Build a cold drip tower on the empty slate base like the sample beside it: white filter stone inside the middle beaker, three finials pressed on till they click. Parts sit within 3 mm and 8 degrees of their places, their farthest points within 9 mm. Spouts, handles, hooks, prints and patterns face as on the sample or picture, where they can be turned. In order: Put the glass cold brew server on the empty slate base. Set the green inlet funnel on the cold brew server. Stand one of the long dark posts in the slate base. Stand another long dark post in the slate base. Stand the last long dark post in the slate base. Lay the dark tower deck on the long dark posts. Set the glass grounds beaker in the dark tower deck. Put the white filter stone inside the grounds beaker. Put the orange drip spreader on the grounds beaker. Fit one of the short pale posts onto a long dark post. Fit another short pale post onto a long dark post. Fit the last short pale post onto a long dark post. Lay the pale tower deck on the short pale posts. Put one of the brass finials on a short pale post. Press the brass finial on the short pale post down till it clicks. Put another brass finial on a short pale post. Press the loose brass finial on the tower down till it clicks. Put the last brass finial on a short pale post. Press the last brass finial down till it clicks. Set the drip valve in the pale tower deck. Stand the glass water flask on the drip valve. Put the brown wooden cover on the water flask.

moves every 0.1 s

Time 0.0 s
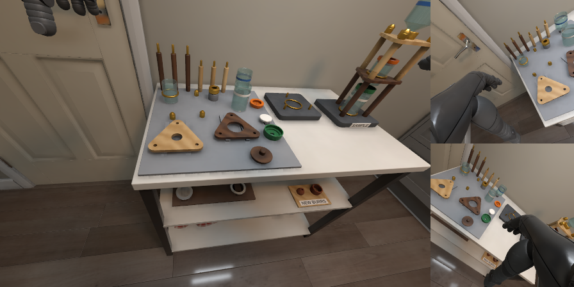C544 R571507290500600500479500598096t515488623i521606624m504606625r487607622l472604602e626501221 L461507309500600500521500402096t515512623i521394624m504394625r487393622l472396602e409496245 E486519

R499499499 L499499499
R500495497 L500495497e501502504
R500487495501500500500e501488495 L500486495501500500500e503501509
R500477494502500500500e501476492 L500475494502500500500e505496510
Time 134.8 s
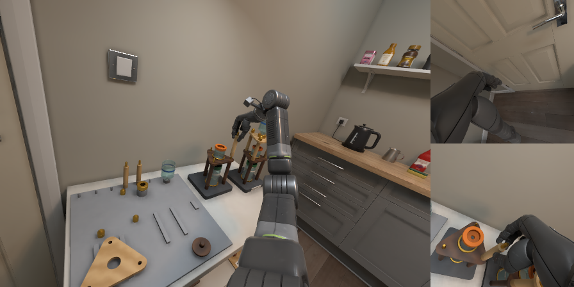C522 R538554419493600501455496589017t516529624i521564627m503559625r490540566l479539560e565563348 L389527251500600500592500461096t515512623i521394624m504394625r487393622l472396602e412531182 E432517

Rt499500500i502502499m502505500
Ri502500499m502502500
Rm502501500
R500494498500500498500i501499500
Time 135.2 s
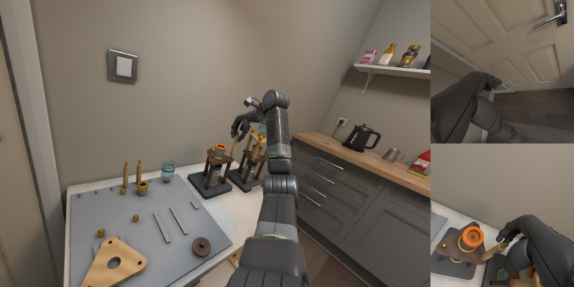C522 R538554419493600501455496589021t515529624i523565625m505564625r490540566l479539560e565563348 L389527251500600500592500461096t515512623i521394624m504394625r487393622l472396602e412531182 E432517

R500489498499500496500i500499500
R500487498499500495500m501500500
R500488499499500495500
R501492499
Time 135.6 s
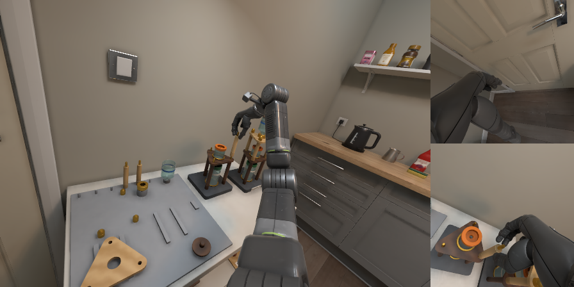C522 R538550419499600500455500589020t515529624i524564625m506564625r490540566l479539560e563559349 L389527251500600500592500461096t515512623i521394624m504394625r487393622l472396602e412531182 E432517

hold
hold
hold
Rt500504500i500495500m500495500
hold
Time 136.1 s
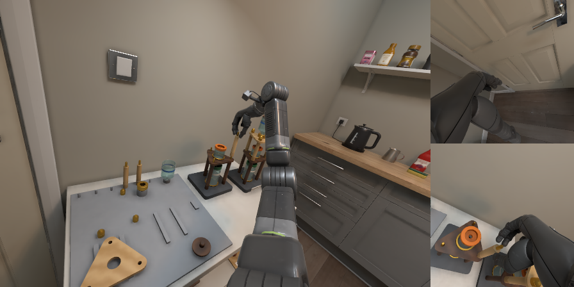C522 R538549419500600500454500589018t515530624i524563625m506563625r490540566l479539560e562558349 L389527251500600500592500461096t515512623i521394624m504394625r487393622l472396602e412530182 E432517

Rt500504500i500495500m500495500
Rt500504500i500496500m500496500
hold
Rt499500500i500499500m500499500
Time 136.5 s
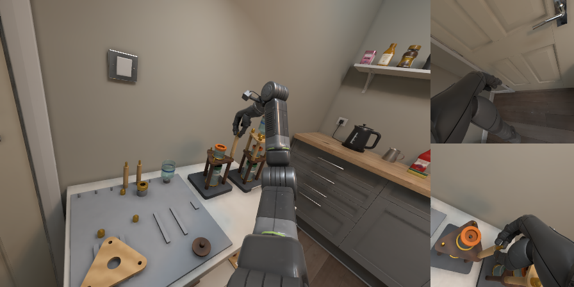C522 R538549419500600500455500589007t515535624i524557626m506557626r490540566l479539560e562558349 L389527251500600500592500461096t515512623i521394624m504394625r487393622l472396602e412530182 E432517

Rt500504499i500497499m500497499r500500499l500500499
Rt500501500i500499500m500499500r500500501
Rt500502499i500498499m500498499r499500500
Rt501507498i499497499m499496498r500500498l500500498
Rt500505498i499498499r500500497l501500497
Rt500506498i499498499r500500497
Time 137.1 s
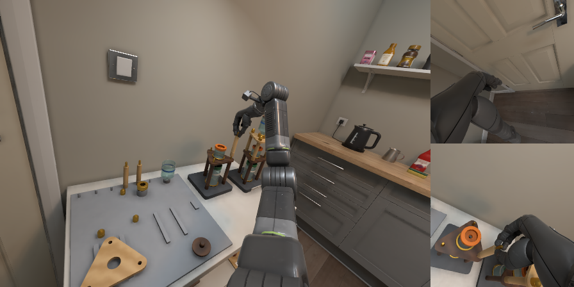C522 R538549419500600500455500589003t515537623i523555625m506555625r490540564l479539557e563558349 L389527251500600500592500461096t515512623i521394624m504394625r487393622l472396602e412530182 E432517

R500499498t500507498i499496499r500500497l501501498
R501501498t501509497m500496498r500500497l501501498
R502504498r500500497l500501498
R502506498t501509497i499495498m500495498r500500497l500500498
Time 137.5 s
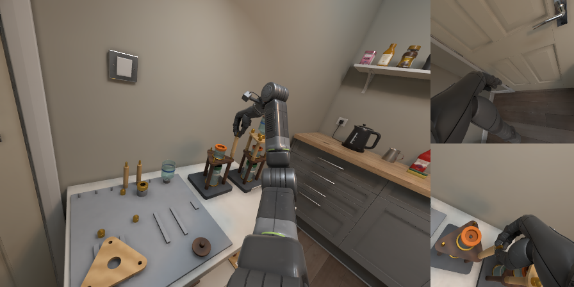C522 R538550419500600500454500589002t515538623i523555625m506555624r490540560l479540554e563559350 L389527251500600500592500461096t515512623i521394624m504394625r487393622l472396602e412531182 E432517

R502508499t501510497i499494498l500500498
R502509499t501511496m500495498r500501497l500501498
R503510499t501512496l500501498
R503511499t501511496i499495498
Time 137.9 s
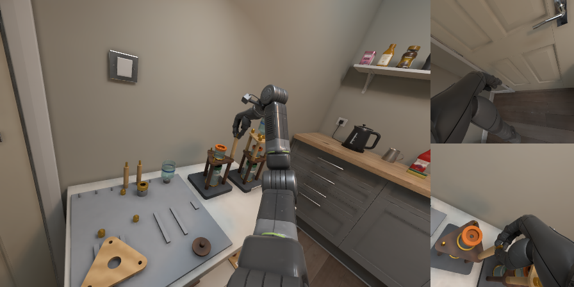C522 R538551419500600501454499589001t515538623i523554625m506554625r490541557l478541552e564560349 L389527251500600500592500461096t515512623i521394624m504394625r487393622l472396602e412531183 E432517

R503512499t500510497m500496498r500501499l500501499
R503512498t500509497
R503511498r500501499
R503511499m500497499r500501499
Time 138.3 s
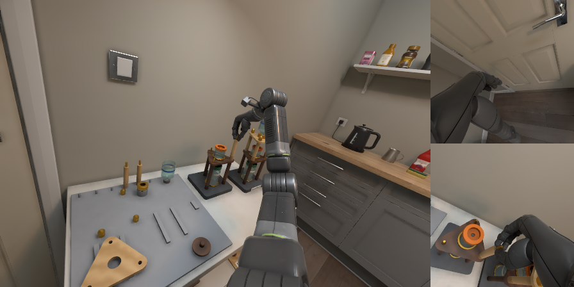C522 R538553419499600501454499589001t515538623i523554624m506554624r490542556l478542551e565562349 L389527251500600500592500461096t515512623i521394624m504394625r487393622l472396602e412531183 E432517

R503512499
R501499500500500500500t501511497m500495498r499501500
R502499500499500499500
hold
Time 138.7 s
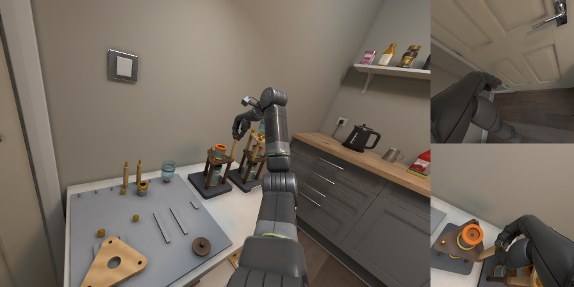C522 R539553419500600501454499589001t515538624i523555625m506554625r490543556l478542551e565562348 L390527251500600500592500461096t515512623i521394624m504394625r487393622l472396602e412530182 E432517

hold
hold
hold
R503500499499500500500t501508497i499496498m500496497
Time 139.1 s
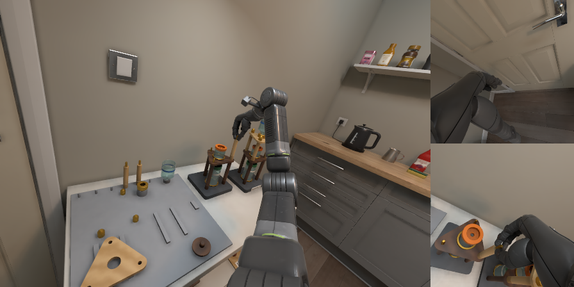C522 R539553419500600501454499589001t515539624i523555625m506555625r490543556l478542551e565562349 L389527251500600500592500461096t515512623i521394624m504394625r487393622l472396602e412530182 E432517

R503500500t501505498i499497499m500497498
Rt500503499i500498500m500498499
R502500500m500497499
Rt501506498i499496499m500496498
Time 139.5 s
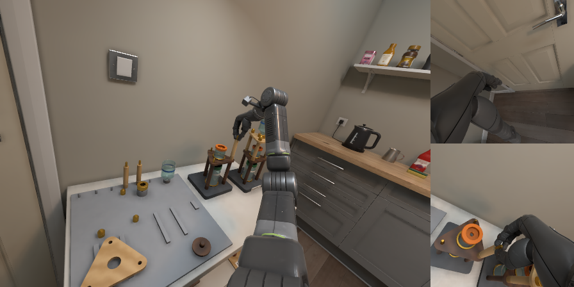C522 R539553420500600500454500589002t515538624i524555625m506554625r490543556l478542551e564561349 L389527251500600500592500461096t515512623i521394624m504394625r487393622l472396602e412530182 E432517

Rt501505499i499497499m500497499
Rt500504499i499498499m500498499
Rt500503499i500499499m500499499r500500501l501499501
Rt500502500i500499500
R501499498t500501500i500499500m500499500l500500501
R501498498t500499500i499500500m500500501r500500499l500501499
Rt500499500i500501500m500501500
Rt500498500i500502500m500503500l500500499
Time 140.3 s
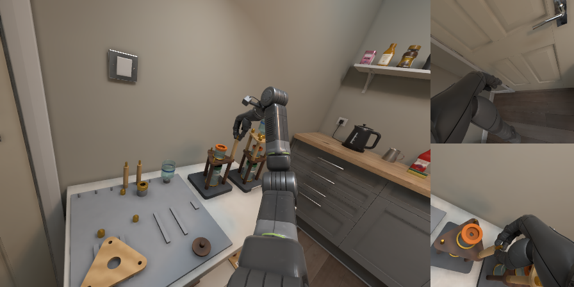C522 R540553419500600500454500589004t515536624i523556625m506555625r490542556l478542551e564561349 L389527251500600500592500461096t515512623i521394624m504394625r487393622l472396602e412530182 E432517

Rt500497500i500503500m500503500
R501497499t500494500i500507500m500507500r500500501l500499501
R500491499t500489500i500513500m500512500r500499502
R499485498t500491500i500510500r500498506l501498505
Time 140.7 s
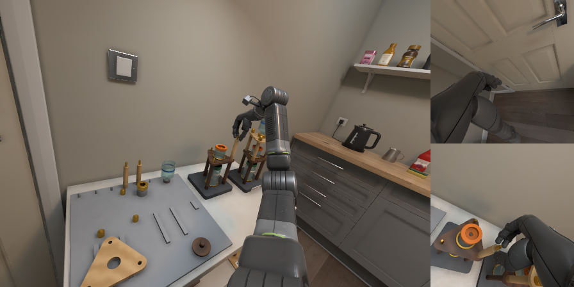C522 R540552419500600500454500589018t515530624i523563625m506562625r490542557l478541552e564560349 L389527251500600500592500461096t515512623i521394624m504394625r487393622l472396602e412530182 E432517

R493482496r500499504l501499503
R486484494l501499506
R472495491500499500500r500500502
R460507487500497500500m500501500l501499504
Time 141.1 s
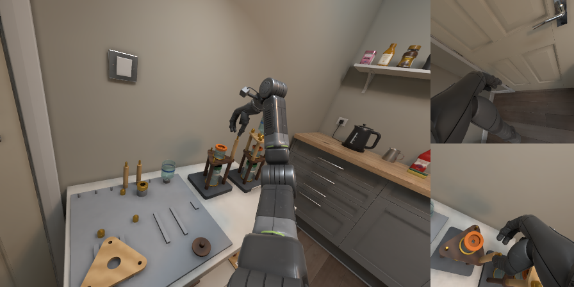C522 R533547418500600500454500589029t515524624i523569625m506569625r490541562l479540558e562557350 L389527251500600500592500461096t515512623i521394624m504394625r487393622l472396602e412530182 E432517

R454515485500497500500r500500502l500500502
R452516485500497500500r500500502l500500501
R452517485r500500502
R452518485500497501500r500500502
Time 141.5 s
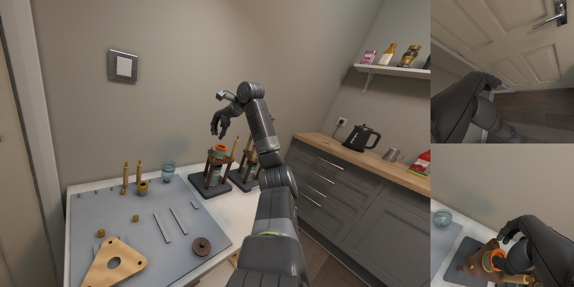C522 R513554412501600500450500587030t515524624i523569625m506570625r490541565l478539560e562559350 L389527251500600500592500461096t515512623i521394624m504394625r487393622l472396602e412530182 E432517

R452519485500497501500
R452519485500497501500
R453518485
R453518485500497501500
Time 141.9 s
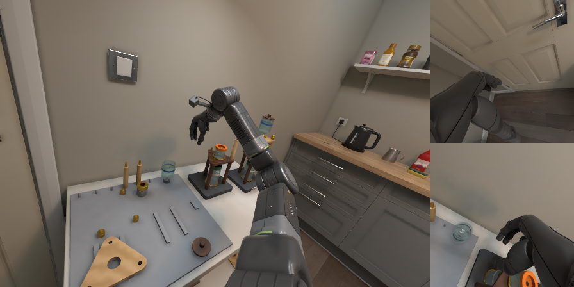C522 R493562406501600500447500585030t515524624i523569625m506570625r490541566l478539560e560558350 L390527251500600500592500461096t515512623i521394624m504394625r487393622l472396602e412530182 E432517

R453519485500497501500
R453519485500497501500
R454519485
R454519485500498500500
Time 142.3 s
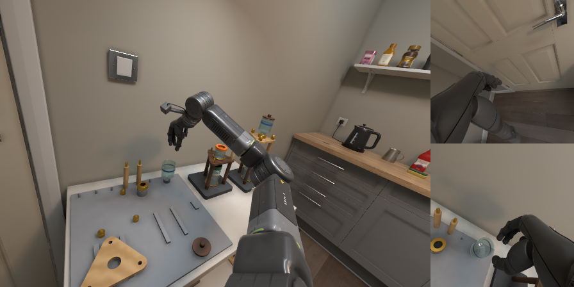C522 R473571401500600500444500583030t515524624i523569625m506570625r490541566l478539560e554552352 L390527251500600500592500461096t515512623i521394624m504394625r487393622l472396602e412530182 E432517

R454519485501497500500e476489506
R454519486501497501500
R459518487500497501500
R464514489
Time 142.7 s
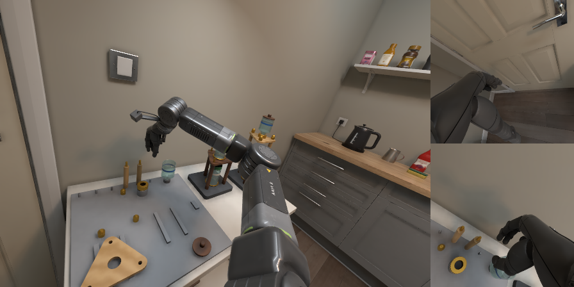C522 R454580395500600500440500580030t515524624i523569625m506570625r490541566l478539560e544547354 L390527251500600500592500461096t515512623i521394624m504394625r487393622l472396602e413530182 E432517

R475510491
R484506493500499501500
R493502497
hold
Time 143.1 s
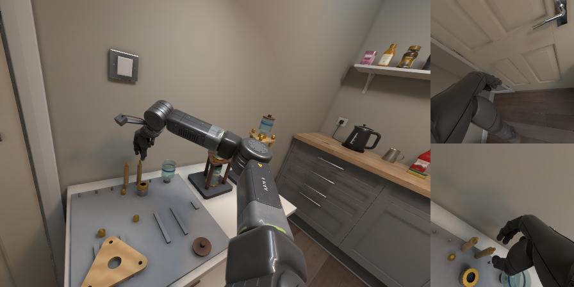C522 R446583393500600500439500580030t515524624i523569625m506570625r490541566l478539560e538545354 L390527251500600500592500461096t515512623i521394624m504394625r487393622l472396602e413530182 E432517

hold
hold
R500503498
R500509499
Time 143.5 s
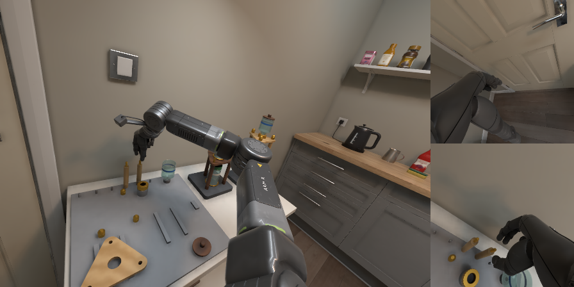C522 R446585393499600500439500580030t515524624i523569625m506570625r490541566l478539560e538545354 L390527251500600500592500461096t515512623i521394624m504394625r487393622l472396602e412530182 E432517

R500516499501500499500
R500519499
R500519499
R500517499
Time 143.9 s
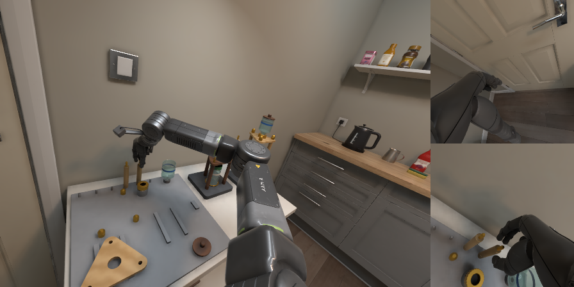C522 R446593393500600501439500580030t515524624i523569625m506570625r490541566l478539560e538547355 L390527251500600500592500461096t515512623i521394624m504394625r487393622l472396602e412530182 E432517

R500513499
R501508499
R501503499
hold
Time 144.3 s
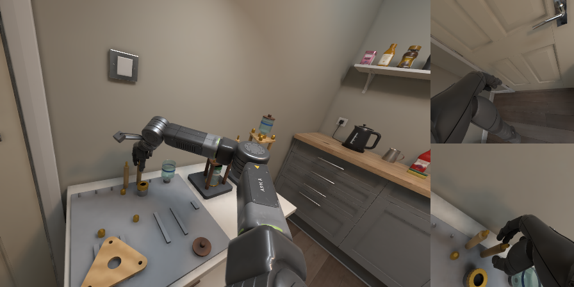C522 R446597393500600501439500580030t515524624i523569625m506570625r490541566l478539560e538548355 L390527251500600500592500461096t515512623i521394624m504394625r487393622l472396602e412530182 E432517

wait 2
Rt501507501i499497501m498496501
hold
Rt501508500i499497500
Ri499497500m499496500
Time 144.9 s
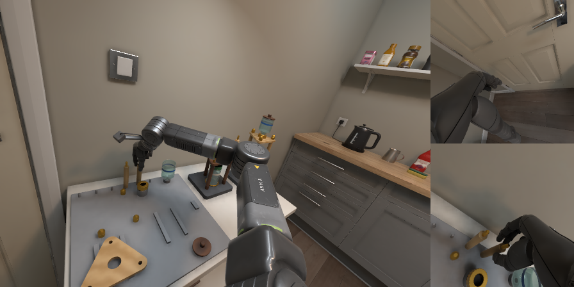C522 R446596393500600501439500580020t516531625i522566626m504566626r490541566l478539560e538548355 L390527251500600500592500461096t515512623i521394624m504394625r487393622l472396602e412530182 E432517

Ri499497500
Ri500497500m500496501
Rt500501500i500497500m500496500
Ri500497500m500496500
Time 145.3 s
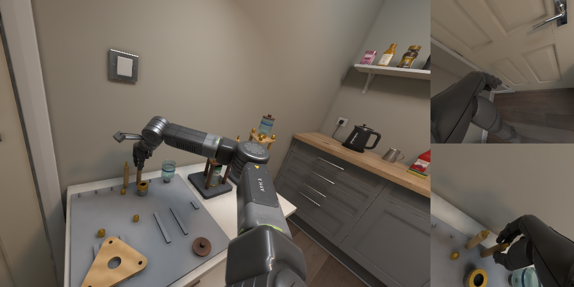C522 R446596393500600501439500580014t516533625i522563626m504561627r490541566l478539560e538548355 L390527251500600500592500461096t515512623i521394624m504394625r487393622l472396602e412530182 E432517

Ri500497500m500495499
Rt500502500i500497500
Rt499503499i499497500m500496500
Rt499505499i499497500m501496500
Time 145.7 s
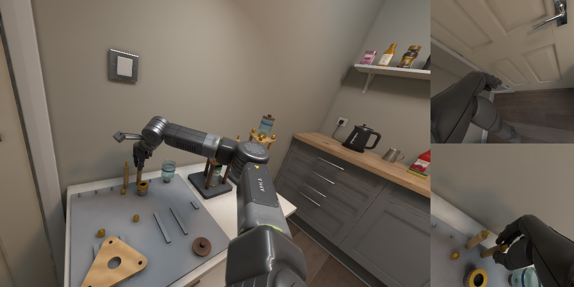C522 R446596393500600501439500580012t516532625i521560626m503558627r490541566l478539560e538548355 L390527251500600500592500461096t515512623i521394624m504394625r487393622l472396602e412530182 E432517

R501497499t499506498i499497500m501495499
R501491499t499507498i499497500
R501482499t499508497i500496499
R502472499t499509497i500495499m500495498e499497500
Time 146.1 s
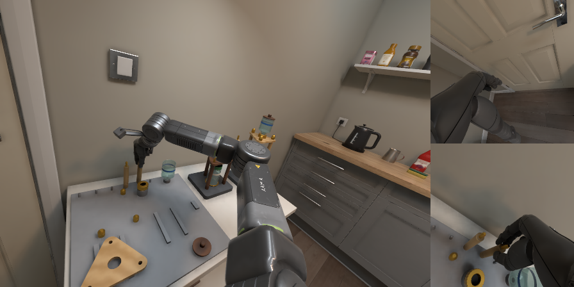C522 R446592393500600501440500580011t515533624i521559627m504558627r490541566l478539560e538547354 L390527251500600500592500461096t515512623i521394624m504394625r487393622l472396602e413530182 E432517

R505465501
R514460505
R522456509501500501500
R531458514
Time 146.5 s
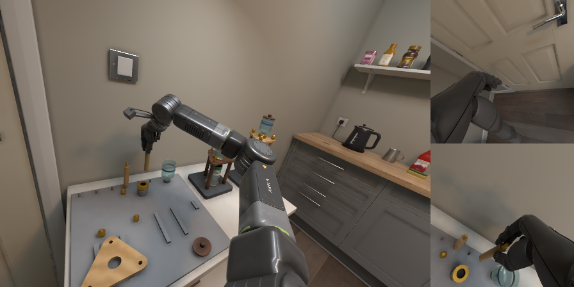C522 R452575397499600501440498580010t515533624i521559627m504558627r490541566l478539560e541545354 L390526251500600500592500461096t515512623i521394624m504394625r487393622l472396602e413530182 E432517

R535462516
R538467518
R540470519501500501500
R543473520
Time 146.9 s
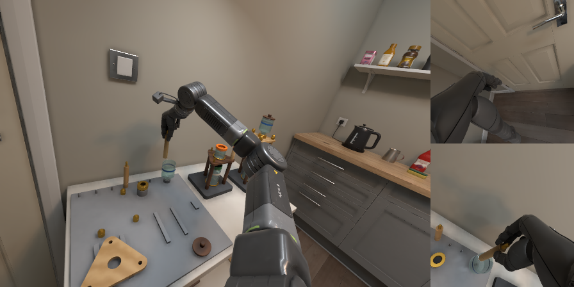C522 R469562405498600502440497580010t515533624i521559627m504558627r490541566l478539560e548546353 L390527251500600500592500461096t515512623i521394624m504394625r487393622l472396602e412530182 E432517

R543475520
R543477521
R544479521501500500500
R545481521
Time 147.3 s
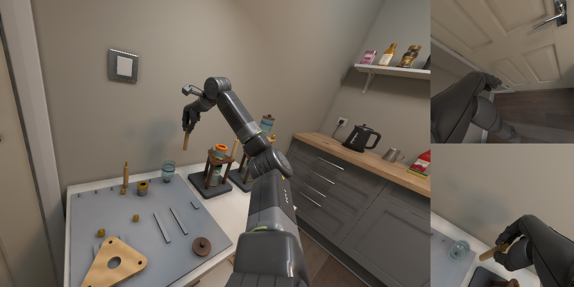C522 R487554414497600503439496580010t515533624i521559627m504558627r490541566l478539560e553548352 L390526251500600500592500461096t515512623i521394624m504394625r487393622l472396602e412530182 E432517

R546483522501500501500
R546485522
R546487522
R542491520
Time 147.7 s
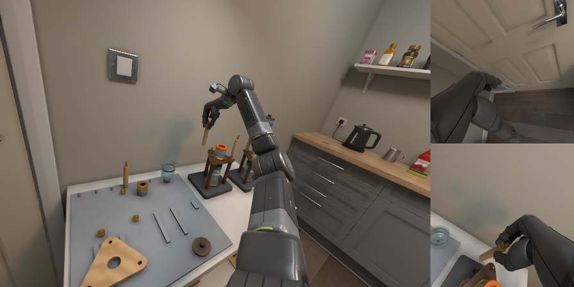C522 R506548424496600503439496579010t515533624i521559627m504558627r490541566l478539560e555548351 L390526251500600500592500461096t515512623i521394624m504394625r487393622l472396602e412530182 E432517

R536494517501500500500
R524500510
R514505505
hold
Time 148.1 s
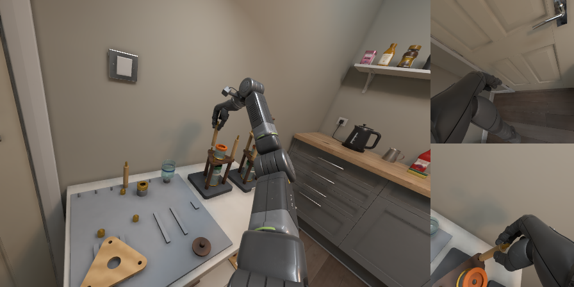C522 R515550428496600503439495579010t515533624i521559627m504558627r490541566l478539560e556548351 L390526251500600500592500461096t515512623i521394624m504394625r487393622l472396602e412530182 E432517

hold
R500498498
hold
R501499499
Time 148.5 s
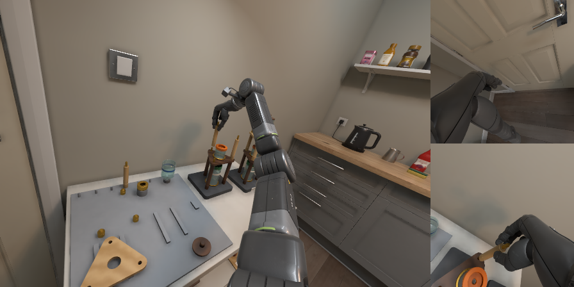C522 R515550428496600503439495579010t515533624i521559627m504558627r490541566l478539560e556548351 L390527251500600500592500461096t515512623i521394624m504394625r487393622l472396602e412530182 E432517

R501501499502500501500
R500503498504500502500
R501504498503500502500
R501503498
